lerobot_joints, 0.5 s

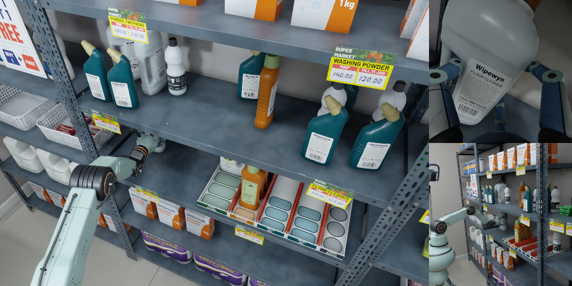R joints -20 66 66 17 -48 77, 832 247 144, 99 12 0, 12 -99 0, 95, tips 0 -71 146, 40 23 148, -43 24 148. Torso joints 313. Base. Camera -39 -437 1071, 66 30 -69, 41 -91 0
{"j1.pos": -19.8, "j2.pos": 66.2, "j3.pos": 65.7, "j4.pos": 17.4, "j5.pos": -48.1, "j6.pos": 76.7, "grip.pos": 67, "thumb_x.pos": 0.0, "thumb_y.pos": -70.6, "thumb_z.pos": 145.8, "index_x.pos": 39.9, "index_y.pos": 23.4, "index_z.pos": 147.7, "middle_x.pos": -43.3, "middle_y.pos": 24.4, "middle_z.pos": 148.4, "t1.pos": 313.2, "forward.pos": 0.0, "left.pos": 0.0, "turn_left.pos": 0.0}

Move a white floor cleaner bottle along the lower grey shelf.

{"j1.pos": -19.9, "j2.pos": 66.0, "j3.pos": 65.8, "j4.pos": 17.5, "j5.pos": -48.0, "j6.pos": 76.6, "grip.pos": 57, "thumb_x.pos": 0.0, "thumb_y.pos": -53.9, "thumb_z.pos": 147.9, "index_x.pos": 29.4, "index_y.pos": 7.2, "index_z.pos": 144.2, "middle_x.pos": -32.5, "middle_y.pos": 3.5, "middle_z.pos": 144.7, "t1.pos": 313.2, "forward.pos": 0.1, "left.pos": -0.1, "turn_left.pos": 0.0}
